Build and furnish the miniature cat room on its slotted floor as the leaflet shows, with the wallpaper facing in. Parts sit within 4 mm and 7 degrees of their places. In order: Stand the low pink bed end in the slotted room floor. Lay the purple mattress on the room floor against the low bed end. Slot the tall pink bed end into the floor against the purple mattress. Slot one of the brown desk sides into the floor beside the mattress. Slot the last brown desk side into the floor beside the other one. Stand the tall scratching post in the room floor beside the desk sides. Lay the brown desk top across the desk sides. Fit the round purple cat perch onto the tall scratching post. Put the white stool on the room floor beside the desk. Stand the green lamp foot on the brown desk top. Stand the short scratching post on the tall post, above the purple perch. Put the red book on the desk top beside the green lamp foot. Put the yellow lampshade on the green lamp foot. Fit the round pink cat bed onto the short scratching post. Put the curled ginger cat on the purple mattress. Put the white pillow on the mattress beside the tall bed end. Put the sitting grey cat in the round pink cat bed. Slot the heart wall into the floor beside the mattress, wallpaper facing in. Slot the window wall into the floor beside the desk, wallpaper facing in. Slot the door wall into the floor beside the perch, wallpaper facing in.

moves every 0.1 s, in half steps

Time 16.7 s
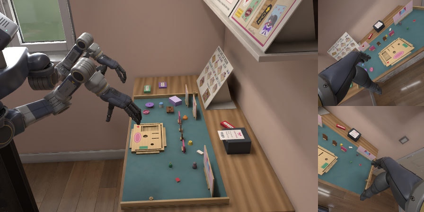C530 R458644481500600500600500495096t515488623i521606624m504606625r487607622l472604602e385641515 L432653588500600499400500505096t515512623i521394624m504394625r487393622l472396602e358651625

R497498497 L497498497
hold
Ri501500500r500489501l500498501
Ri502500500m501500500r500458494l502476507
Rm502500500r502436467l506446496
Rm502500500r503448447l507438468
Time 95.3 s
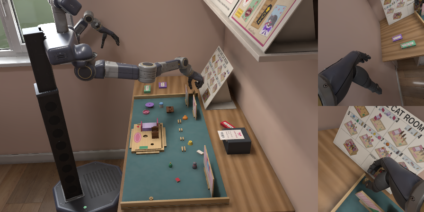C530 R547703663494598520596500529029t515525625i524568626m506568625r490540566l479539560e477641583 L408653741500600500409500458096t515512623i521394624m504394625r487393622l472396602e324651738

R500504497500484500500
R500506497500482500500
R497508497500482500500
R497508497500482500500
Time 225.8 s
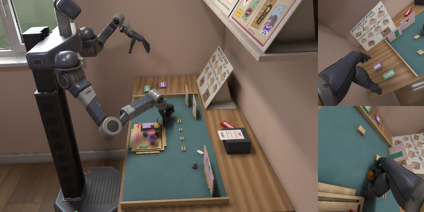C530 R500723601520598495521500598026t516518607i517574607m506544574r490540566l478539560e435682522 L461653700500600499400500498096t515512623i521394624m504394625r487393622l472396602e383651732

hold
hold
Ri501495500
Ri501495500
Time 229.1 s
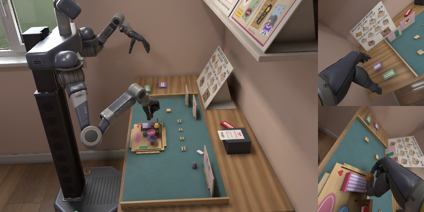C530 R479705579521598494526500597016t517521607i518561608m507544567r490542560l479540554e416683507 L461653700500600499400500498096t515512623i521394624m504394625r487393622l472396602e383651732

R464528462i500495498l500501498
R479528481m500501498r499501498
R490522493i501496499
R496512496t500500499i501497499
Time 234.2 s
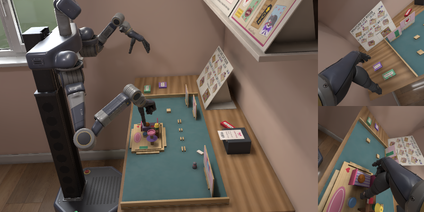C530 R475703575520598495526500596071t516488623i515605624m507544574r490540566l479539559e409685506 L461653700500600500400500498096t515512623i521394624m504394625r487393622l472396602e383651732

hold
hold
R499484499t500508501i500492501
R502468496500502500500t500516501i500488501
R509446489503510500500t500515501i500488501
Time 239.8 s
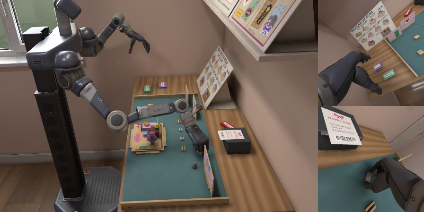C530 R538719521500600500565500424017t515524624i515569625m507544572r490540564l479539558e444674523 L461653700500600500400500498096t515512623i521394624m504394625r487393622l472396602e383651732

R497492500m500500497r500500497l500500497
R497484500m500500497r500500497
R499474499m500500497l500501498
R499470499
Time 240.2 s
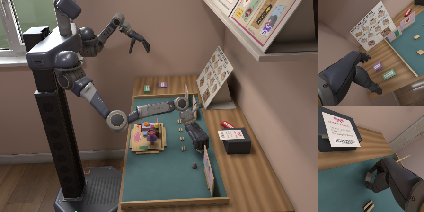C530 R538715521500600500565500424017t515524624i515569626m507544569r490540561l479540555e444673522 L461653700500600500400500498096t515512623i521394624m504394625r487393622l472396602e383651732

R499472499m500500497r500501498l500501499
R499478499
R499486499
hold
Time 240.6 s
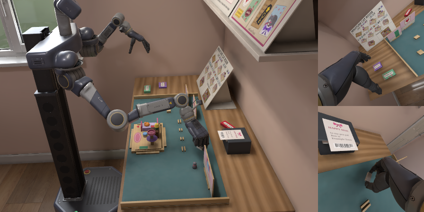C530 R538711521500600500565500424017t515524624i515569626m507544566r490541560l478540554e445672522 L461653700500600500400500498096t515512623i521394624m504394625r487393622l472396602e383651732

hold
hold
R491496505500492500500
R483494514499482499500
R471490522497470500500e469516477
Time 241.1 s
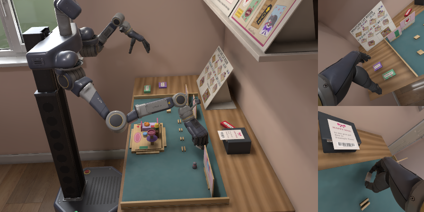C530 R537711523500600500570500428017t515524624i515569626m507544566r490541560l478540554e442673520 L461653700500600499400500498096t515512623i521394624m504394625r487393622l472396602e383651732

R461484532497458500500e464518471
R455480537497450500500
R454482541497448503500
R454482541497446503500
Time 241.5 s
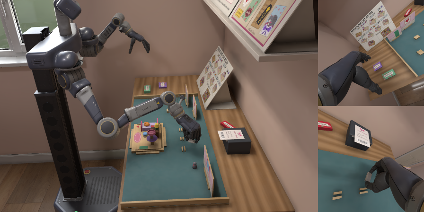C530 R528707531500600497590498457017t515524624i515569626m507544566r490541560l478540554e433678515 L461653700500600499400500498096t515512623i521394624m504394625r487393622l472396602e383651732

R452482543497446503500
R451480541497446503500
R452480540497446503500e474500478
R454480541498446504500
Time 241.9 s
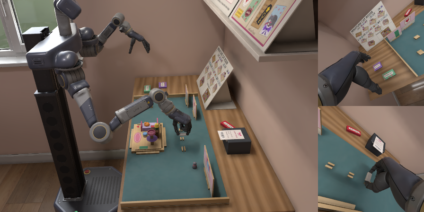C530 R518703540501600494600499496017t515524624i515569626m507544566r490541560l478540554e426681511 L461653700500600499400500498096t515512623i521394624m504394625r487393622l472396602e383651732

R452480540498446504500
R452480540497446506500t501506499r500501499l500500499
R452480543497446506500
R452480543497446506500
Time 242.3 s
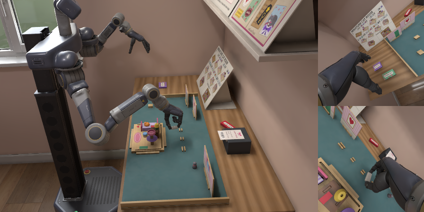C530 R508699549500600492593503536017t515524625i515569626m507544566r490542559l478540553e423680507 L461653700500600499400500498096t515512623i521394624m504394625r487393622l472396602e383651732

R452482540497446506500e502484484
R452482540497446506500e507480485
R452480540497446506500
R454480541498446507500
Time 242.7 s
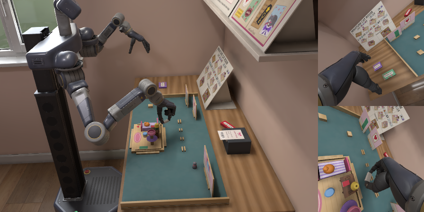C530 R497695558501599489571507570017t515524625i515569626m507544566r490542559l478540553e424676505 L461653700500600500400500498096t515512623i521394624m504394625r487393622l472396602e383651732

R454480541497446508500
R454480541497446508500
R454484541497448508500
R457496541497448508500
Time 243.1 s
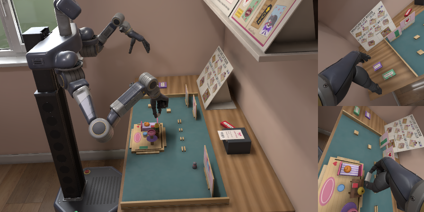C530 R488691567500599486536513592017t515524625i515569626m507544566r490542559l478540553e429672505 L461653700500600500400500498096t515512623i521394624m504394625r487393622l472396602e383651732

R461510540498448507500e525488512
R472536535498456507500e517498515
R485556525497466506500
R497558514498480504500
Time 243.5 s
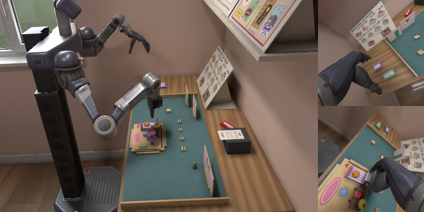C530 R482698575500599484503516599017t515524625i515569626m507544566r490542559l478540553e433672508 L461653700500600499400500498096t515512623i521394624m504394625r487393622l472396602e383651732

R504546507501492501500
R504530502
R501516499
hold
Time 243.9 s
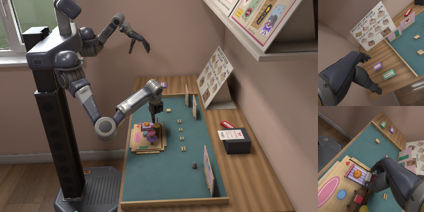C530 R483705576500599485499515599017t515524625i515569626m507544566r490542559l478540553e432675510 L461653700500600500400500498096t515512623i521394624m504394625r487393622l472396602e383651731

hold
hold
hold
R499500499
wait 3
R500506497
R503514494
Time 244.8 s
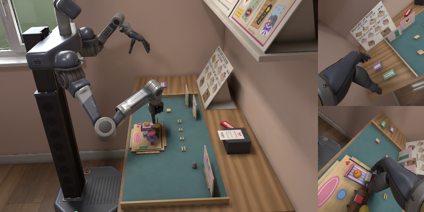C530 R483706576500599485500515599017t515524625i515569626m507544566r490542559l478540553e432675510 L461653700500600499400500498096t515512623i521394624m504394625r487393622l472396602e383651732

R503516494
R502514496
hold
R499500499499500499500
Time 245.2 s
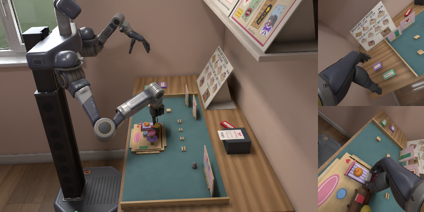C530 R484709575500599485500515599017t515524625i515569626m507544566r490542559l478540553e431677511 L461653700500600500400500498096t515512623i521394624m504394625r487393622l472396602e383651732

R499498499
hold
hold
Rt501503499i500497499
Rt501500500i500499500
